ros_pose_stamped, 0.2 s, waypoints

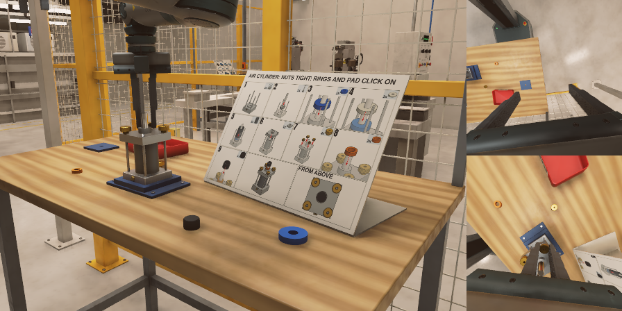R 516 -197 985, 0 0 -100, 73 -68 0, 23. L 563 383 1297, 0 0 -100, 0 100 0, 128. Base. Camera -100 -954 1140, 76 60 -24, 62 -79 -1
right_pose: {position: {x: 0.5164, y: -0.1971, z: 0.9849}, orientation: {x: 0.918, y: 0.397, z: -0.001, w: 0.002}}
right_gripper: {position: 0.0229}
left_pose: {position: {x: 0.5633, y: 0.3834, z: 1.2967}, orientation: {x: 0.000, y: -1.000, z: 0.001, w: 0.001}}
left_gripper: {position: 0.1280}
base: {forward: 0.0000, left: 0.0000, turn_left: 0.000}

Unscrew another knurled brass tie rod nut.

right_pose: {position: {x: 0.5159, y: -0.1977, z: 0.9851}, orientation: {x: 0.741, y: 0.671, z: -0.001, w: 0.002}}
right_gripper: {position: 0.0000}
left_pose: {position: {x: 0.5635, y: 0.3830, z: 1.2967}, orientation: {x: 0.001, y: -1.000, z: 0.001, w: 0.000}}
base: {forward: 0.0001, left: 0.0001, turn_left: 0.000}
